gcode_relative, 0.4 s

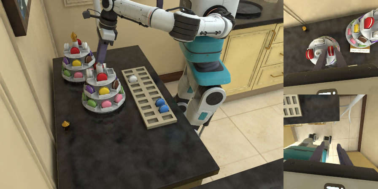R 240 -179 249, 0 0 -100, 0 -100 0, 50. L 574 260 179, 31 6 -95, 18 -98 0, 31. Base. Camera 472 1120 707, -7 -76 -64, -99 10 -1

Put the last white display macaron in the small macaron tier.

T2 G91 G1 X-47.6 Y-24.8 Z20.9
